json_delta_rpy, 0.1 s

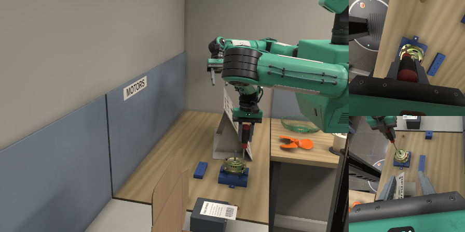R 434 -315 1213, 0 67 -74, 100 0 0, 50. L 364 -33 1050, 2 6 -100, 99 -12 1, 29. Base. Camera 660 1187 1563, -1 -95 -32, -100 1 0

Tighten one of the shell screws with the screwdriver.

{"left": {"position": {"x": 0.2, "y": -0.1, "z": 0.0}, "rotation": {"roll": 0.1, "pitch": 0.0, "yaw": -12.7}, "grip": 0.00}}
